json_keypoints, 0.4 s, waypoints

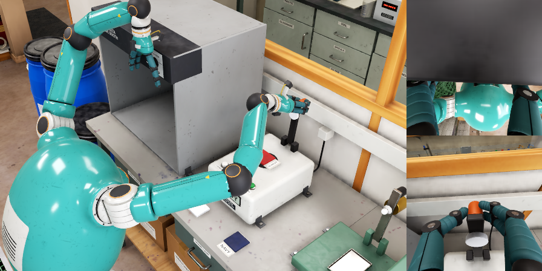R 791 -238 318, 94 0 -35, 0 -100 -1, 19, tips 0 -18 144, 12 16 145, -12 19 146. L 359 90 439, 0 0 -100, 0 -100 0, 126, tips 0 75 145, 12 -74 147, -12 -74 147. Camera -303 -1089 1191, 49 63 -60, 79 -61 -1
{"right": {"points": [678.4, -238.4, 360.1, 790.9, -218.9, 318.4, 790.8, -257.7, 318.0], "thumb": [0.0, -18.3, 143.8], "index": [11.5, 15.7, 145.2], "middle": [-11.5, 19.4, 145.8]}, "left": {"points": [359.0, 90.0, 558.9, 359.2, 17.0, 438.9, 359.2, 163.1, 438.9], "thumb": [0.0, 75.2, 145.4], "index": [11.5, -74.1, 146.5], "middle": [-11.5, -74.1, 146.5]}}

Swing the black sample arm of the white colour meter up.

{"right": {"points": [682.2, -239.1, 357.5, 794.6, -212.3, 315.7, 794.5, -265.5, 315.2], "thumb": [0.0, -29.0, 144.6], "index": [11.5, 27.2, 146.0], "middle": [-11.5, 28.7, 146.3]}, "left": {"points": [360.8, 89.7, 558.7, 360.8, 16.6, 438.7, 360.8, 162.7, 438.6]}}
